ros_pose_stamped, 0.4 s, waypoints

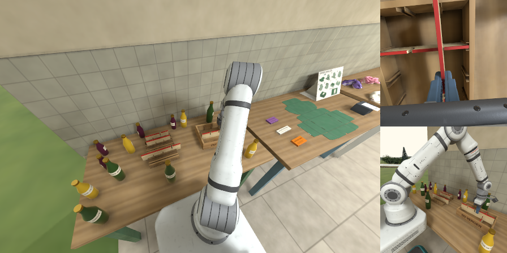R 485 -332 103, 0 -4 -100, -99 13 0, 4. Base. Camera -2 119 770, 65 -27 -71, -39 -92 0
pose: {position: {x: 0.4852, y: -0.3318, z: 0.1028}, orientation: {x: 0.658, y: -0.753, z: 0.013, w: 0.012}}
gripper: {position: 0.0037}
base: {forward: 0.0000, left: 0.0000, turn_left: 0.000}

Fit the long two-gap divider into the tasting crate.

pose: {position: {x: 0.4851, y: -0.3339, z: 0.0683}, orientation: {x: 0.658, y: -0.753, z: 0.002, w: -0.002}}
gripper: {position: 0.0000}
